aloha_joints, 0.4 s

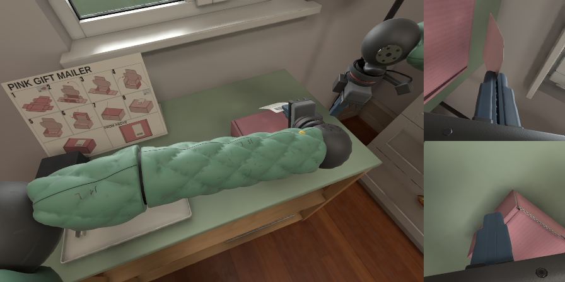R joints 114 49 -108 102 102 -84 -4, 796 -266 161, 8 1 -100, -82 57 -6, 0. L joints 104 21 -102 111 30 -73 12, 829 -125 178, 90 -18 -40, 41 3 91, 0. Torso joints 453. Base. Camera 482 160 579, 59 -9 -80, -23 -97 -6
[1.816, 0.370, -1.788, 1.941, 0.531, -1.277, 0.211, 0.00, 1.996, 0.856, -1.886, 1.787, 1.776, -1.461, -0.077, 0.00, 0.453, 0.000, 0.000, 0.000]

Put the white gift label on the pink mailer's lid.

[1.816, 0.359, -1.787, 1.933, 0.532, -1.278, 0.212, 0.00, 1.997, 0.855, -1.885, 1.787, 1.776, -1.462, -0.077, 0.00, 0.453, 0.000, 0.000, 0.000]
